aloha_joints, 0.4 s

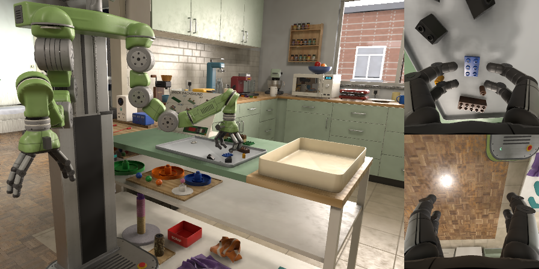R joints 36 -39 89 67 108 161 -18, 353 -394 96, 0 0 -100, 0 100 0, 126, tips 18 -74 147, 18 74 147, -18 74 147, -18 -74 147. L joints 37 -1 39 81 105 165 60, 412 446 32, 0 0 -100, -99 14 0, 47, tips 18 32 131, 18 -31 131, -18 -31 131, -18 32 130. Torso joints 664. Base. Camera 1162 -743 407, -59 78 -21, 79 61 3
[0.644, -0.020, 0.673, 1.416, 1.829, 2.877, 1.047, 0.37, 0.018, 0.032, 0.131, 0.018, -0.031, 0.131, -0.018, -0.031, 0.131, -0.018, 0.032, 0.130, 0.628, -0.674, 1.561, 1.162, 1.889, 2.815, -0.309, 1.00, 0.018, -0.074, 0.147, 0.018, 0.074, 0.147, -0.018, 0.074, 0.147, -0.018, -0.074, 0.147, 0.664, 0.000, 0.000, 0.000]

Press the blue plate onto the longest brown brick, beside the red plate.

[0.641, 0.001, 0.611, 1.446, 1.859, 2.846, 1.080, 0.37, 0.018, 0.032, 0.131, 0.018, -0.031, 0.131, -0.018, -0.031, 0.131, -0.018, 0.031, 0.131, 0.628, -0.674, 1.561, 1.162, 1.889, 2.816, -0.309, 1.00, 0.018, -0.074, 0.147, 0.018, 0.074, 0.147, -0.018, 0.074, 0.147, -0.018, -0.074, 0.147, 0.664, 0.000, 0.000, 0.000]
